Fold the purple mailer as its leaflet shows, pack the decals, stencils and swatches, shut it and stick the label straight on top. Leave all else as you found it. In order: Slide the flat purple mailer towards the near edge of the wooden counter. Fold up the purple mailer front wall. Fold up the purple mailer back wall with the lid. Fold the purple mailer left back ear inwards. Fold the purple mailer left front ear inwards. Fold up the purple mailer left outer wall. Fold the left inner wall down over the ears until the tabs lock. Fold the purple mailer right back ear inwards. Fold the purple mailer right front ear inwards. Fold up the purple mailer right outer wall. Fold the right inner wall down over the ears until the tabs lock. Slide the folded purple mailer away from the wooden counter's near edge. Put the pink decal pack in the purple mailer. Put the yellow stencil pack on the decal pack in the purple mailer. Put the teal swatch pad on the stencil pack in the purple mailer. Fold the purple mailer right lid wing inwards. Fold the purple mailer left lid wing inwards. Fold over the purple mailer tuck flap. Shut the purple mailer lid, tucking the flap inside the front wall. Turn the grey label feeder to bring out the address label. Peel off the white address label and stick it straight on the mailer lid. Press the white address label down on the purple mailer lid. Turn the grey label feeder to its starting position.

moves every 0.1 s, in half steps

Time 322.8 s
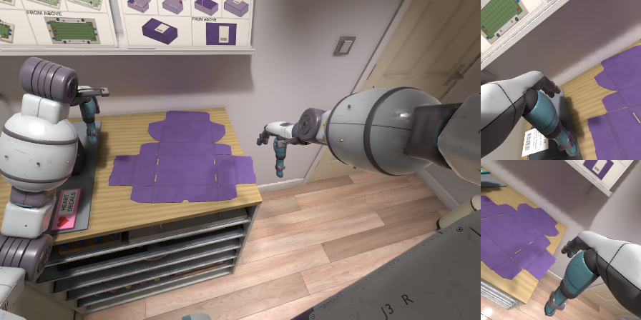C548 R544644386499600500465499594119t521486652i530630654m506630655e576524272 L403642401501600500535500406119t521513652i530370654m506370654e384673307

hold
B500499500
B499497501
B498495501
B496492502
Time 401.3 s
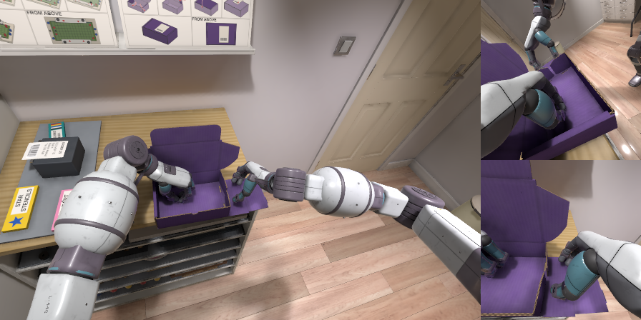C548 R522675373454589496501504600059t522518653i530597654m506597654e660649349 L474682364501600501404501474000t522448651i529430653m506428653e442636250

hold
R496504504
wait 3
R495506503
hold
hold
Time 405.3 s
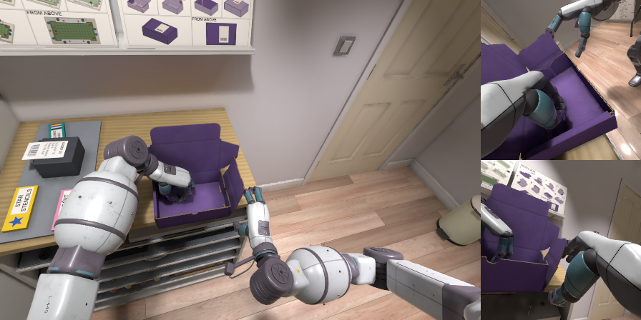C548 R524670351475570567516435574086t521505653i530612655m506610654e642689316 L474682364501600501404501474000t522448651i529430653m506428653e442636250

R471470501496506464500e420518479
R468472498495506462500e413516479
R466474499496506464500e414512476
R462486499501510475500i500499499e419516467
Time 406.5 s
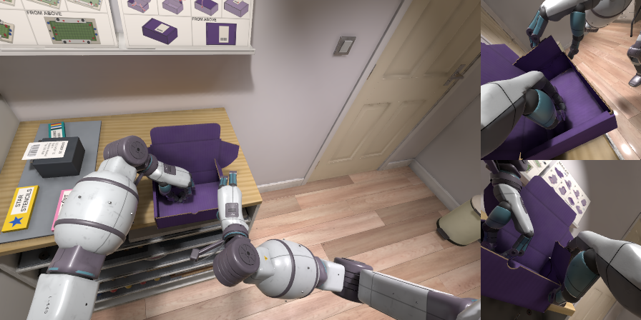C548 R512663357504574567490434574086t521504653i529610655m506610654e615693308 L473682364501600501404501474000t522448651i529430653m506428653e442636250

R479508506495476476500
R479510506490476476500i502501500
R479514508487478478500t501502501e504484527
R480516510485478479500
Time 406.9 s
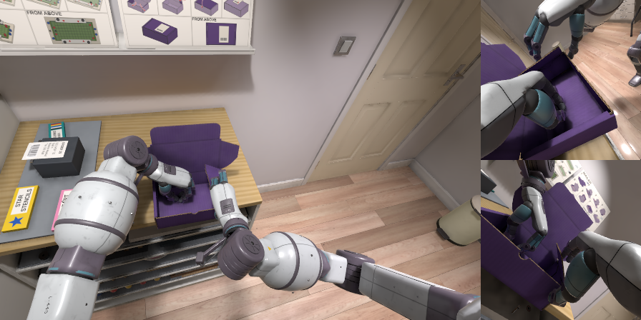C548 R509665357506577563470441575086t521504653i529610655m506610654e616691313 L473682364501600501404501474000t522448651i529430653m506428653e442636250

R482518509481478480500i502502500
R485520510475482486500t501503500
R488520513470486490500i500498500m500499500
R488522513468486494500t501505500i500495500m500498500
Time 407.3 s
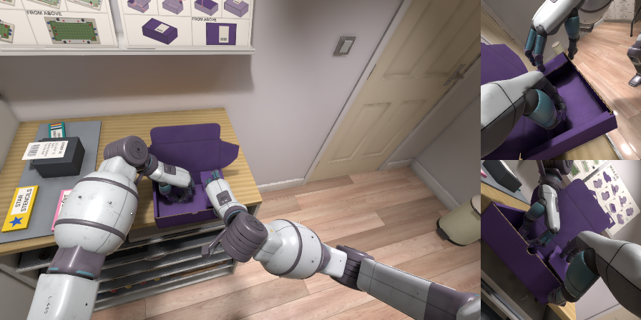C548 R507668358508587548453461579085t521505653i530611655m506610654e615689315 L473682364501600501404501474000t522448651i529430653m506428653e442636250

R489522510469486496500
R497516499478486496500t501506500i500495500m500497500e505498506
R505510488486486498500m500497500
R504508491493490499500t500502500i500501500m500499500
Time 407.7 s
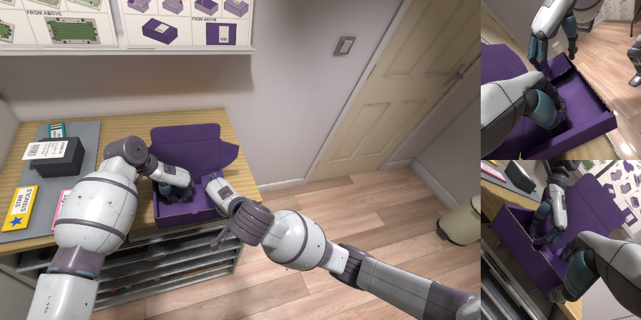C548 R507670356505593536444473578078t522510653i530606655m505611654e615688316 L473682364501600501404501474000t522448651i529430653m506428653e442636250

Rt500497500i500503500
R496508502t500495500i500505500m501500500
hold
R498508501497496499500t500502500i500497500m501498500
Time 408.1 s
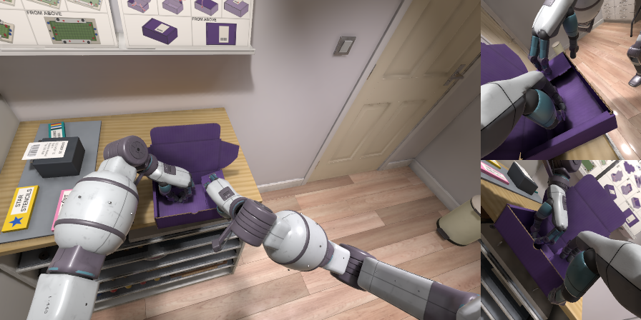C548 R508670356505593536443473577085t522506653i530610655m506612654e616689316 L473682364501600501404501474000t522448651i529430653m506428653e442636250

R504508496496480500500t500507500i500493500m500494500
R512508492492462502500t500510500i500490500m500490500
R519506493489452505500t500511500i500489500m500488500
R521508494488448508500t500511500i500489500m500488500e596488521
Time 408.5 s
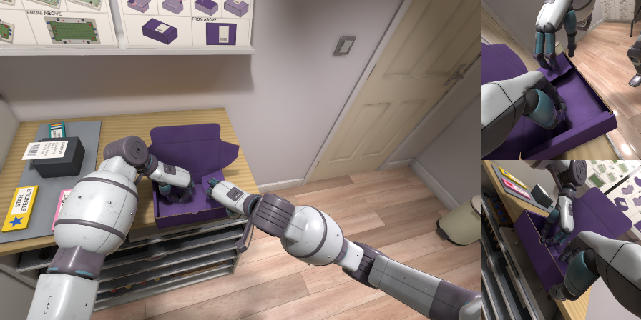C548 R510670353493594532423474559064t522518653i530598655m506606654e628688318 L473682364501600501404501474000t522448651i529430653m506427653e442636250

R520508499486446507500t500509500i500495500m500488500e596476530
R517508507482444504500t499502500i500495500m500488500e583466537
R508510521479444502500t499501500m500501500e564458542
R500512531478448500500t500498500i500499500m501499500
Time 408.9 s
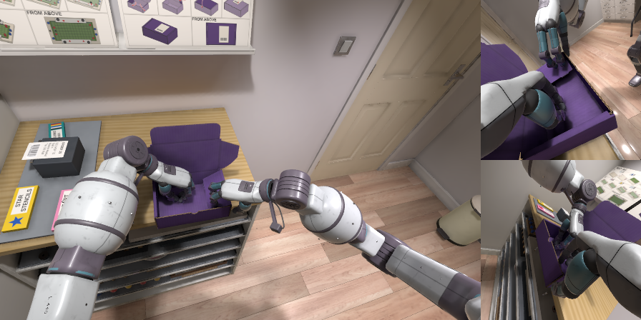C548 R513670354480597516406477525053t521523653i530591655m505601655e645682326 L473682364501600501404501474000t522448651i529430653m506427653e442636250

R494510541479452497500t500504499i500498499m501498499
R489510546480454492500
R483512547487456487500i500498500
R480516546494460483500
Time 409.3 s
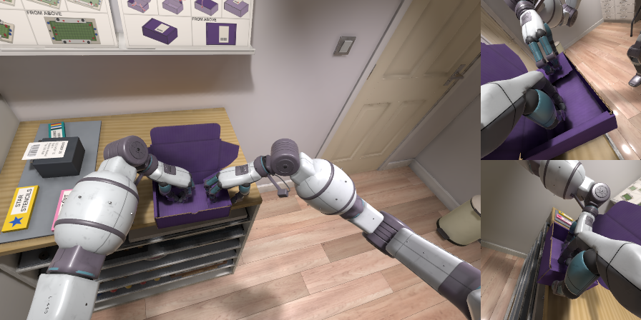C548 R511671361484599500401484494048t521526652i530590654m506598654e644671337 L473682364501600501404501474000t522448651i529430653m506427653e442636250

R481518543497466481500t500503500i500497500m499498500
R484518539501472479500
R487516531503480483500m500498501
R488514521504488485500t500502500i500496500
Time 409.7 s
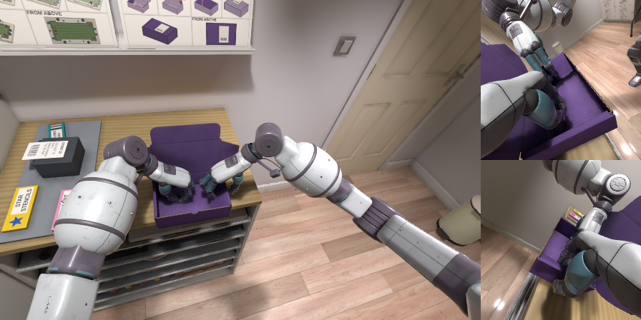C548 R509673367495600499403495476044t521528653i530589654m506596654e634663345 L473682364501600501404501474000t522448651i529430653m506427653e442636250

R493512513502494490500t500502500m500498500
Rt500502500i500496500m500498500
Rt500496501i499503500m500496500
Ri499504500
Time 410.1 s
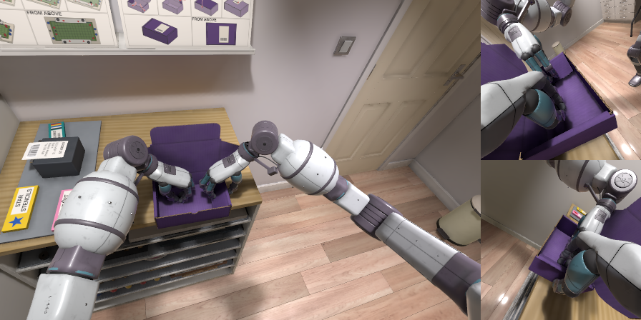C548 R508674369499600500404499474043t522528653i530589654m506592654e631661346 L473682364501600501404501474000t522448651i529430653m506427653e442636250

R498508505t500499500i500501500m500499500
R500520504t500505500i500501500
R503532505
R503536505t500504500
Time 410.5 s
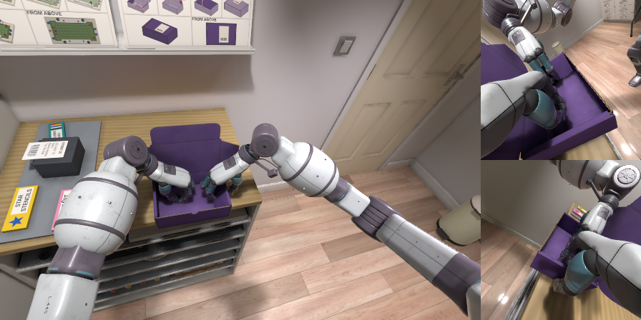C548 R509678369499600500403499474040t522531653i530592654m506592654e632662345 L473682364501600501404501474000t522448651i529430653m506427653e442636250

R501530506t500504500
R500520504
Rt500503500
Rt500503500
R500504504
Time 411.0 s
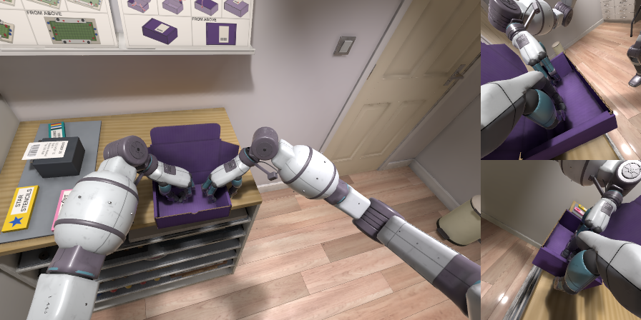C548 R510680369499600500403499474036t522535653i530592654m506592654e633663344 L473682364501600501404501474000t522448651i529430653m506427653e442636250

R500502504t499503500
R500502504t499503500i500501500
R498500505
R498500505t500503500
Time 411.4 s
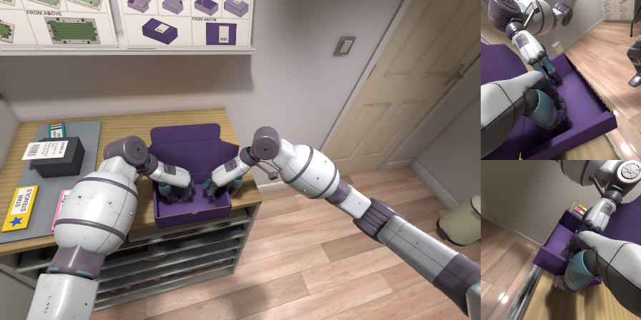C548 R510680369499600500403499474034t521539653i530593654m506593655e634663344 L473682364501600501404501474000t522448651i529430653m506427653e442636250

R497500504t500503500m500499500
R497500504t500503500
Rt500503500m500499500
R497502504t500503500
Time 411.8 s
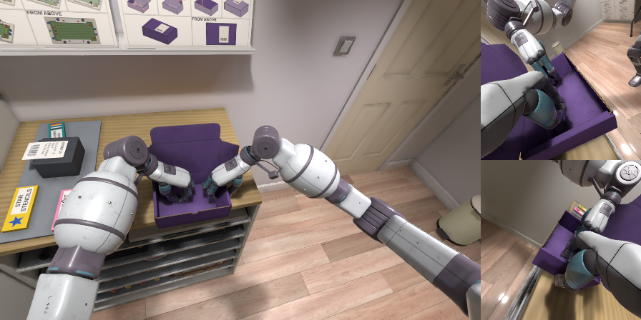C548 R510679369500600500403500474031t521542653i530594654m506594655e634663345 L473682364501600501404501474000t522448651i529430653m506427653e442636250

R497502504t500503500
Rt501507497i500494499m500496498
R497502504t502517494i500487498m500492498
R497500504t503525489i500482496m500489497
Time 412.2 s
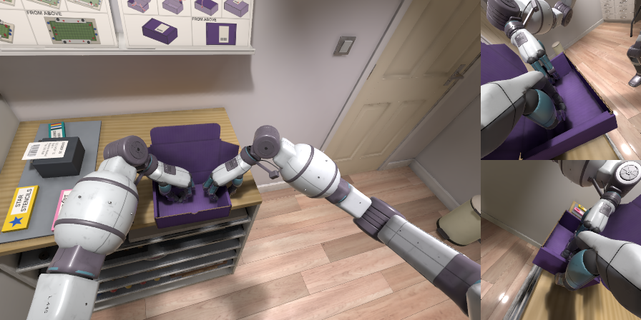C548 R511679369500600500403500474023t522546652i530589654m506589654e634663345 L473682364501600501404501474000t522448651i529430653m506427653e442636250

Ri500486497m500493498
R495498503t503523491i500486497m500493499
hold
Rt502523491
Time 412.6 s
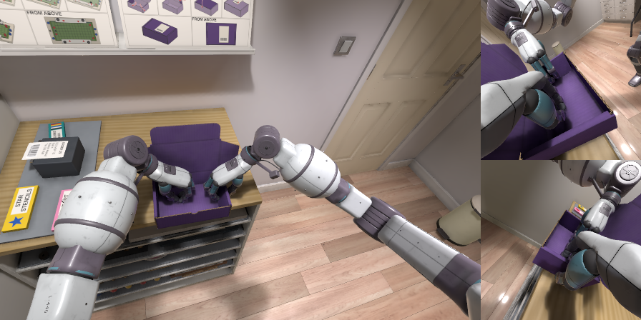C548 R511679369500600500403500474018t522547652i530586654m506587654e634663345 L473682364501600500404501474000t522448651i529430653m506428653e442636250

Rt502524490i499487497m500494498
hold
Rt503524491m500495499
hold
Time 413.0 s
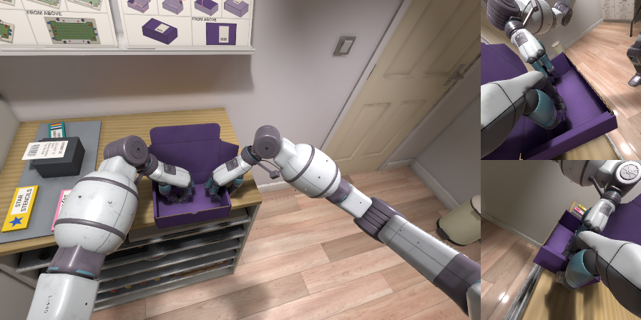C548 R511679369500600500403500474013t522550652i529583653m506584653e634663345 L473682364500600500404501474000t522448651i529431653m506428653e442636250

Ri500489497
R492496502t502523491i500488497m501495499
R492494502
Ri500489497m500496499
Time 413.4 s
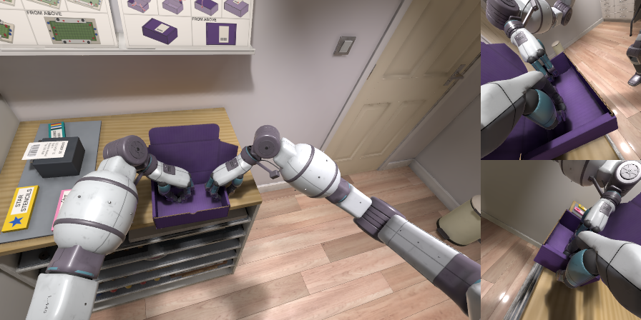C548 R511679369500600500403500474008t522552651i529580653m506581653e634663345 L473682364500600500404500474000t522449651i529431653m506428653e442636250

Rt502522490i500490497m500496499
Rt502521491i500490497m500496499
hold
Rm500496499
Rt502521491i500489497
Rm500495498
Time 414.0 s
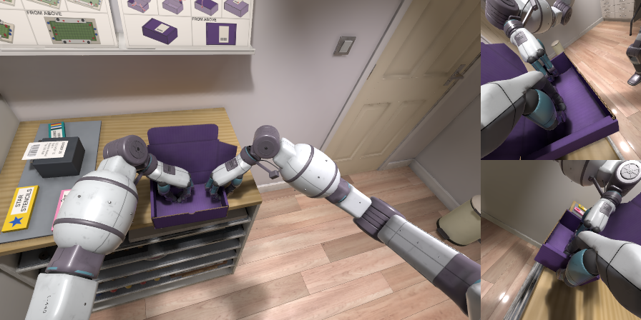C548 R511679369500600500403500474004t522555651i530579653m506580653e634663345 L473682363499600500404499474002t521451652i530431653m506427654e442635250

hold
R493492504m500494498
hold
hold
R495494503
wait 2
R495492503
R495490503
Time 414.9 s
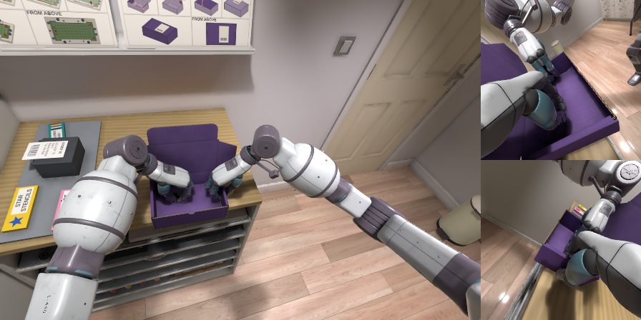C548 R511679369500600500403500474004t522555651i530579653m506580653e634662345 L473682364499600500404499474002t521451652i529431653m506427654e442635250

hold
hold
hold
R495498503t500515494i500492498m500495498
R495504503t500511496i500495499m500497499 L499536498
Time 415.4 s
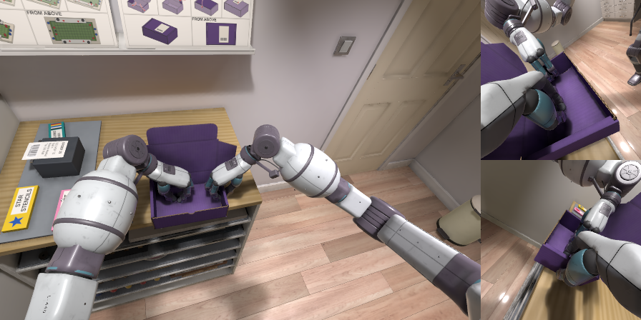C548 R511679369500600500403500474005t522554652i530579653m506580653e634662345 L473682364499600500404500474002t521451652i529431653m506427654e442635250

R495506503t499509497i500497499m500498499 L499516498
R496506504t499507498i500498500m500499499 L498496501503498501500
R497510504t499505498i500499500 L492490506513494504500
R500512500t499504499i500499500 L487490511524490508500
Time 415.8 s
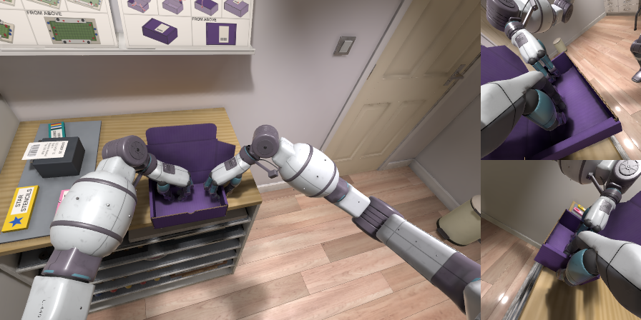C548 R510679370499600500403499474006t521554652i530580654m506581653e634663345 L471681365497600506404499471010t521456653i530427654m506426654e441636248

R501516497t499503499 L487496509530486510500t501502500i500499500
R501518497t500503499i500499500 L486498512532486511500
R500522500m500499500 L484502513535486512500t500501500
R500522500t501503499 L487504513532486511500
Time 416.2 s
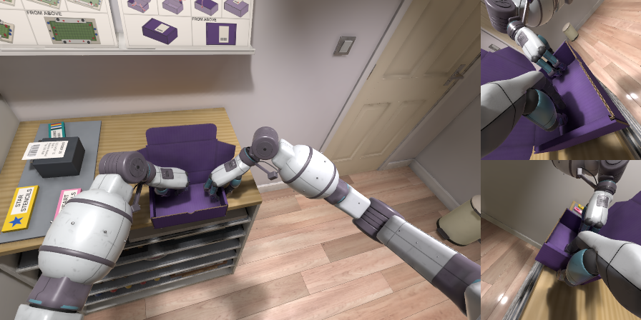C548 R510681370499600500403499474006t520553652i530580654m506580653e634663344 L468680368486595529408499460012t521458653i530426654m506426654e437639237

R502518499i499500500 L491502509519492506500
hold
Rt501503499 L499502503503500501500
Ri500501500
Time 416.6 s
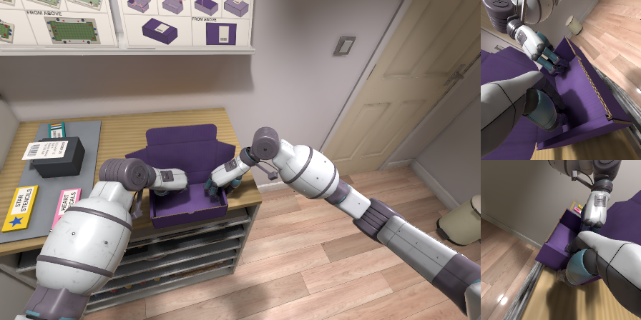C548 R510681370499600500403498474007t520553652i530580654m506580653e634663344 L467680369484593534409500458012t521458653i530426654m506426654e436640233

hold
hold
hold
L500504500
hold
L500504500
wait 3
R500510500t503509497i500496499m500497499
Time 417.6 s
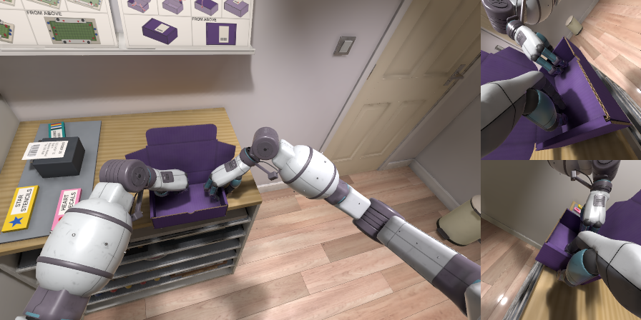C548 R510681370499600500403498474007t520553652i530580653m506580653e634664344 L467680369484593534409500458012t521458653i530426654m506426654e436641232

R500504504t504518493i500490498m500494498 L498502505
R494504523t504522491i500487497m501493498 L492502524
R487504545 L487502545500498500500e512492541
R481504565501498497500m500492497 L480502564e518488558
